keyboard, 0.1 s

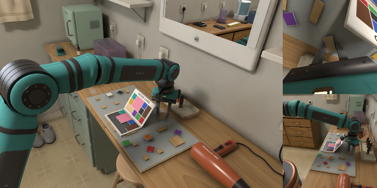R 122 628 840, 0 100 0, -97 0 25, 39. Base. Camera 663, 2 53 85, 100 -3 0

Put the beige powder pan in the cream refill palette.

> f2
